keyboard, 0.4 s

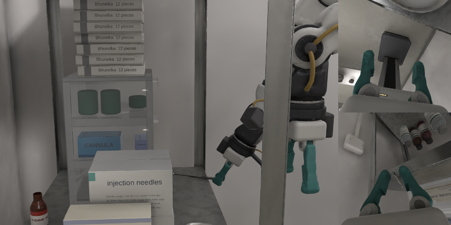R 125 353 937, -47 86 18, -35 0 -94, 17. L 195 213 571, 0 100 0, -12 0 99, 72. Camera 362, 0 19 98, 100 1 0

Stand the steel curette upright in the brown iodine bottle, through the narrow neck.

R> x17
